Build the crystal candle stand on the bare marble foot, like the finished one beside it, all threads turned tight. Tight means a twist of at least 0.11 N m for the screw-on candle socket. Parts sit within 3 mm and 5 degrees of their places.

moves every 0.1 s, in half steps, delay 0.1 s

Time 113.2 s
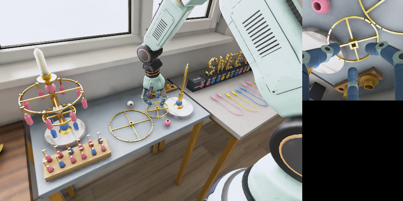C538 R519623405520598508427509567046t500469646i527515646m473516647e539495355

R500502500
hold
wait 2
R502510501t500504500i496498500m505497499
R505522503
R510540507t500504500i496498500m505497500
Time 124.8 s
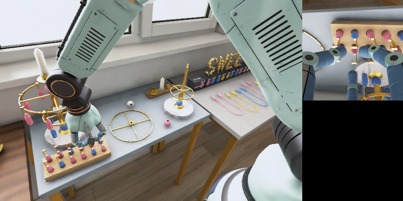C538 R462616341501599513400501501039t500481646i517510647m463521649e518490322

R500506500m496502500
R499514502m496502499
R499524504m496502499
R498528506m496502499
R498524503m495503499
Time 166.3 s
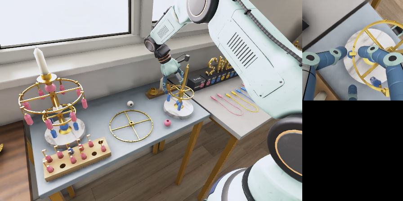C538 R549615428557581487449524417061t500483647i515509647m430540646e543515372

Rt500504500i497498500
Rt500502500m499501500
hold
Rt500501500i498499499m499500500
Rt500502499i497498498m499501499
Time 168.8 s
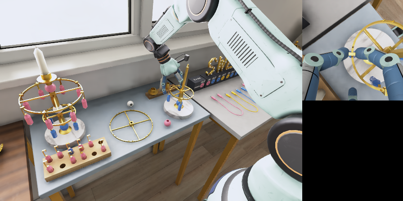C538 R548615428558581488450524416060t500486647i512506646m425543644e542515372

hold
hold
R502500501500502500500
R504500501500504500500
hold
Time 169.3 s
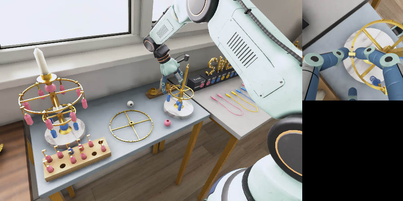C538 R548615428557581488449524417060t500486647i512506646m425543644e543515372

R503500499
hold
hold
hold
Rt500497499i503501500
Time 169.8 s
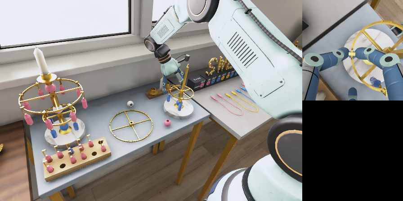C538 R548615428557581487449524417060t500486647i512506646m425543644e543515372

hold
Rt500497499i503502500
Rt500495500i502502500
Rt500497500i503502500
Rt500499500i502502500
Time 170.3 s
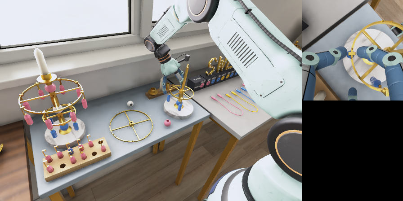C538 R548615428557581487449524417067t500480646i515508646m425543644e543515372

hold
hold
hold
hold
R500490500
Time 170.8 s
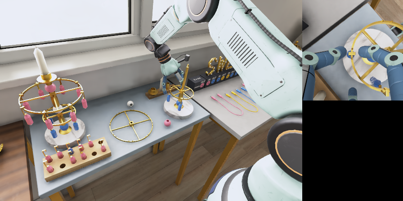C538 R548615428557581487449524417068t500481646i517509646m425543644e543515372

R497478498500498500500
R473472486500486500500
R446476473500470500500
R418482453502456501500
R402488438502446501500
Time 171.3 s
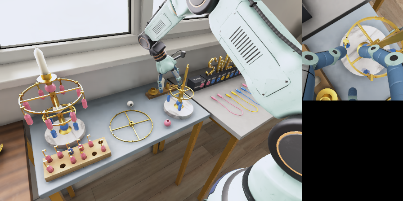C538 R538609423558581500467524409068t500481646i517510646m425543644e538506364

R401494425503440499500
R408500415503440499500
R418502407502442501500
R420504401503442502500
R422506402503444502500
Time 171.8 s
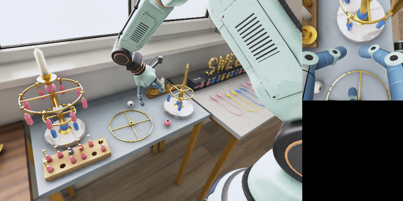C538 R513609400549581534521527406068t500481646i517510646m425543644e528494344

R422506402502444504500
R423506401502444504500
R424506402501442503500
R424506402501442503500
R423506403502444504500
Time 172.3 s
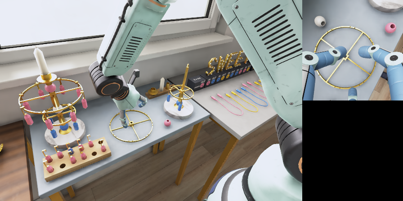C538 R492611374522580556566530431068t500481646i517510646m425543644e523488326

R423506408501444503500
R418508412501444503500
R411510417500446500500
R407514424499446497500
R402516435501450496500
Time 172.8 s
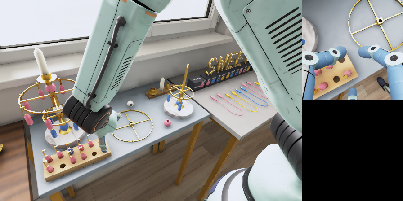C538 R468613350491580560591531473068t500481646i517510646m425543644e517488314

R399516445503454495500
R407516458503460495500
R424514469503468495500
R446510483502480497500
R470506491501488498500
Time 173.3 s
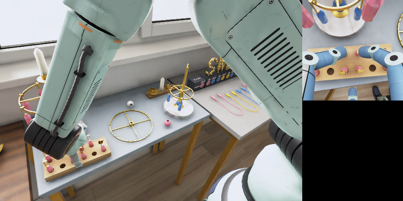C538 R445617339476579557597526505068t500481646i517510646m425543644e509496308

R485502497
R493500500
hold
hold
hold
R502514501
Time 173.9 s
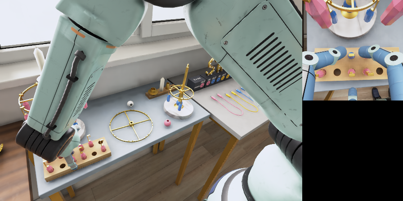C538 R443617338475579556596525507068t500481646i517510646m425543644e508497308

R501526498500498500500
R500530500
R500528500
R500518500
hold
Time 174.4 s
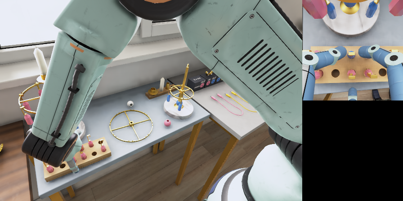C538 R443624338474579556596525508068t500481646i517510646m425543644e505501308

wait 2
Rt500503500i497499500
hold
Rt500503500
Rt500503500i498498500
Rt500503500i498498500
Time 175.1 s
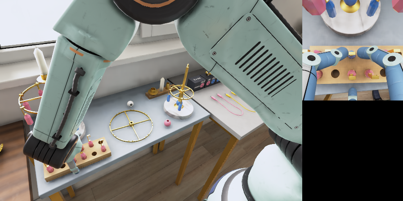C538 R443624338474579556596526508063t500484646i514508646m425543644e505501308

hold
Ri498499500
hold
Rt500502501i497498500
Rt500504500
Ri497498499
hold
R500500500t500502499
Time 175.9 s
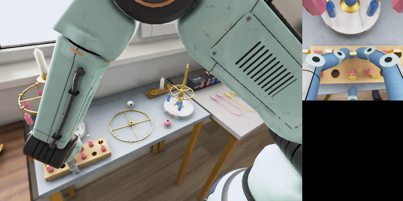C538 R443624338474579556596526508060t500487647i512508648m425543644e505501308

R500490500t500500498i499497498
R500476500500502500500
R503452499497510501500
R507430500493522500500
R516412501487544501500
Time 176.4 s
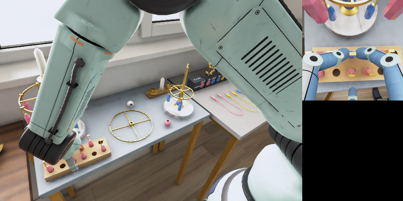C538 R444616338477580556597526503060t500486646i512507646m425543644e510495308

R524402500483564503500
R534404499479574505500
R543414505481576506500
R558434518487580508500
R574456529493580507500
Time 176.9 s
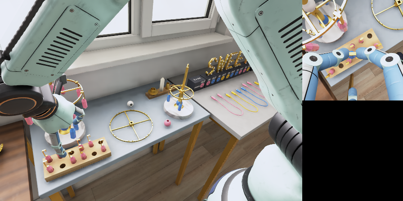C538 R454592339505588548578526443060t500486646i512507646m425543644e520485310

R591476541497582505500
R602494549498582503500
R606504554502580501500
R608506555502580501500
R611506554502580501500
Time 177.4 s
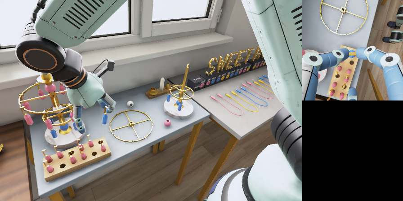C538 R480589350531590531517527405060t500486646i512507646m425543644e529480319

R612506555503582499500
R612506555503582499500
R609504553503578499500
R611504554503578499500
R611506554503578499500
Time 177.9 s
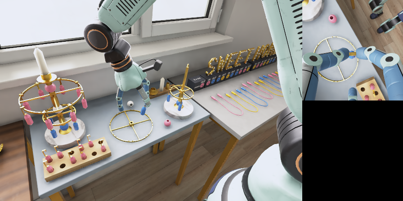C538 R511590364544590503447529420060t500486646i512507646m425543644e541477330

R611506554504578498500
R612504553504578498500
R612504553504580498500
R612506553502578497500
R613508554502578497500
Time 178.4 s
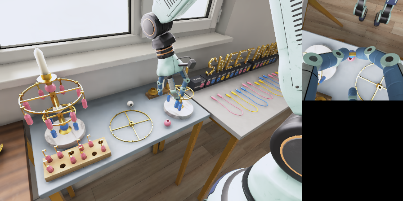C538 R541592377535590474407531479060t500486646i512507646m425543644e554477341

R611510557499578497500
R601520565494574501500
R588534577489568505500
R564550587485556511500
R540562590481544516500
